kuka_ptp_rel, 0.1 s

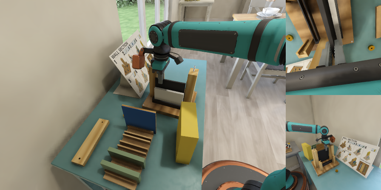R joints 26 -2 101 0 81 -26, 578 -250 167, 0 0 -100, 0 100 0, 7. Camera 396 282 581, 36 -65 -67, -90 -42 -7

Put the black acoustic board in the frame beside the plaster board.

PTP_REL {A1 0.00, A2 0.05, A3 0.17, A4 0.00, A5 -0.22, A6 0.01}
GRIP(0.0)
